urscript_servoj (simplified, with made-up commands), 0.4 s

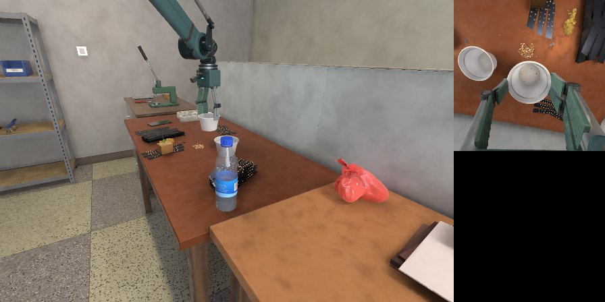R joints -46 49 122 0 90 22, 740 722 151, 0 0 -100, -39 92 0, 99. Torso joints 186. Camera 482 -353 411, 29 88 -38, 95 -31 1
servoj([-0.7952, 0.8556, 2.1265, -0.0026, 1.5697, 0.3909])
rq_move(101)
set_torso([0.186])

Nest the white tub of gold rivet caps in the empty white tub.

servoj([-0.7845, 0.8383, 2.1269, -0.0028, 1.5689, 0.3802])
rq_move(103)
